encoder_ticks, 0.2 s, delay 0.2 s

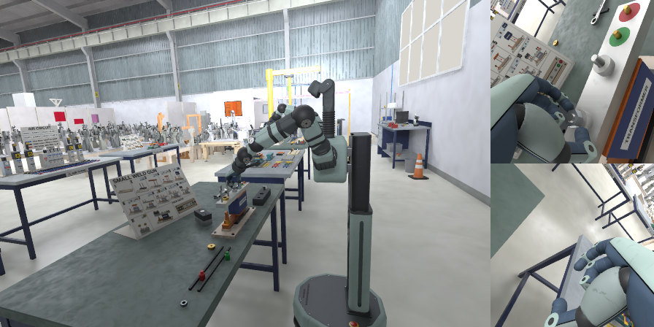R joints 158 53 44 87 75 -13 -52, 509 -407 315, 0 0 -100, 98 -20 0, 26, tips 13 13 91, 13 66 91, 5 37 62, -8 34 55. L joints 168 42 -10 110 8 -22 -62, 480 352 167, 0 -1 -100, -89 45 0, 14, tips 14 -20 90, 14 -58 91, 5 -37 62, -9 -34 55. Torso joints 719. Base. Camera 51 1452 518, 31 -93 -19, -95 -31 -6
3851,2653,2550,3038,2900,1898,1452,26,13,13,91,13,66,91,5,37,62,-8,34,55,3957,2530,1937,3304,2134,1793,1345,14,14,-20,90,14,-58,91,5,-37,62,-9,-34,55,719,0,0,2048

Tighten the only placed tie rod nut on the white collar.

3849,2655,2549,3040,2897,1900,1453,26,13,12,91,13,66,91,5,37,62,-8,34,56,3920,2375,2047,3430,2386,2065,1985,15,14,-20,90,14,-58,91,5,-37,61,-9,-34,55,720,0,0,2048
